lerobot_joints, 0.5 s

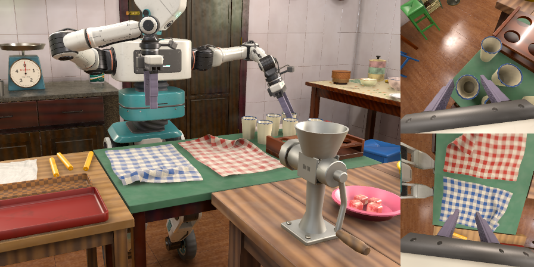R joints 107 31 -85 94 -74 102 -24, 451 -123 962, 0 0 -100, 100 0 0, 50. L joints 79 112 -84 130 64 -75 74, 322 551 830, 30 36 -89, 77 -64 0, 81. Torso joints 245. Base. Camera 1796 -519 1240, -89 38 -26, 39 92 1
{"right_j1.pos": 106.8, "right_j2.pos": 30.5, "right_j3.pos": -84.9, "right_j4.pos": 94.1, "right_j5.pos": -74.2, "right_j6.pos": 102.4, "right_j7.pos": -23.9, "right_grip.pos": 39, "left_j1.pos": 78.8, "left_j2.pos": 111.6, "left_j3.pos": -83.9, "left_j4.pos": 130.3, "left_j5.pos": 63.6, "left_j6.pos": -75.2, "left_j7.pos": 74.1, "left_grip.pos": 63, "t1.pos": 245.4, "forward.pos": 0.0, "left.pos": 0.0, "turn_left.pos": 0.0}

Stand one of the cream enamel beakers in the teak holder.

{"right_j1.pos": 106.8, "right_j2.pos": 30.5, "right_j3.pos": -84.9, "right_j4.pos": 94.1, "right_j5.pos": -74.2, "right_j6.pos": 102.4, "right_j7.pos": -23.9, "right_grip.pos": 39, "left_j1.pos": 78.8, "left_j2.pos": 111.7, "left_j3.pos": -84.0, "left_j4.pos": 130.4, "left_j5.pos": 63.5, "left_j6.pos": -75.1, "left_j7.pos": 74.1, "left_grip.pos": 42, "t1.pos": 245.5, "forward.pos": 0.0, "left.pos": 0.0, "turn_left.pos": 0.0}
